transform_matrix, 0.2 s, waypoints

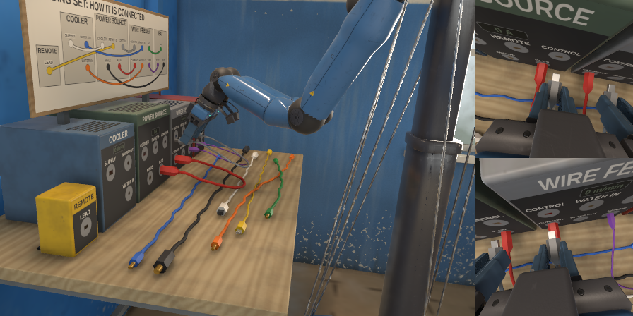R 604 -151 157, 50 -1 -86, 0 -100 1, 22. L 606 -46 158, 50 0 -87, 1 -100 0, 22. Base. Camera 236 1119 427, 16 -95 -26, -98 -18 5
right matrix: 0.864 0.000 0.503 0.604 0.003 -1.000 -0.005 -0.151 0.503 0.006 -0.864 0.157; gripper: 0.022
left matrix: 0.867 0.006 0.498 0.606 0.007 -1.000 0.001 -0.046 0.498 0.002 -0.867 0.158; gripper: 0.022
base: 0.000 0.000 0.000

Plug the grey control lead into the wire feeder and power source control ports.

right matrix: 0.865 0.003 0.502 0.620 0.005 -1.000 -0.003 -0.150 0.502 0.005 -0.865 0.150; gripper: 0.000
left matrix: 0.867 0.004 0.498 0.624 0.007 -1.000 -0.003 -0.046 0.498 0.006 -0.867 0.151; gripper: 0.000
